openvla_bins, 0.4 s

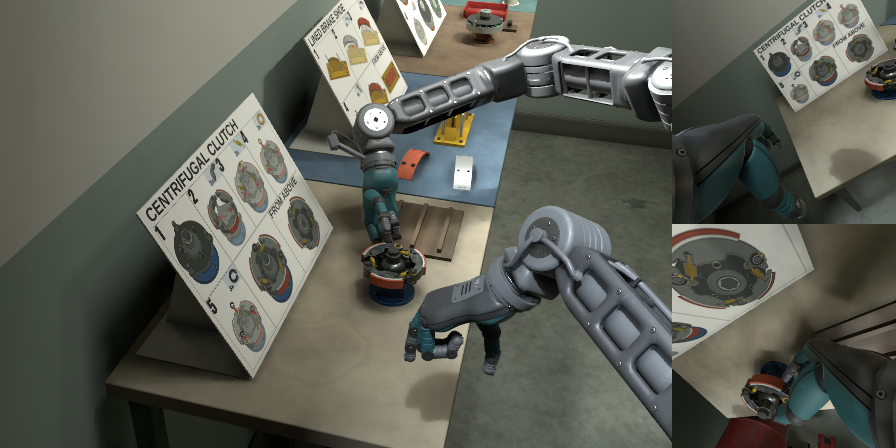R 84 24 1302, 16 61 -78, -2 79 61, 23, tips 15 21 125, 15 74 125, 6 43 74, -10 41 66. L 139 165 926, 0 84 54, 97 13 -20, 56, tips 15 2 124, 15 -95 126, 6 -43 74, -10 -40 66. Base. Camera 802, 1 -84 -55

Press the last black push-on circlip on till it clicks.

128 129 128 128 128 128 49 128 128 128 128 127 128 128 128 128 128 128 128 128 128 128 128 128 128 149 128 128 128 128 128 128 128 128 128 128 128 128 128 128 128
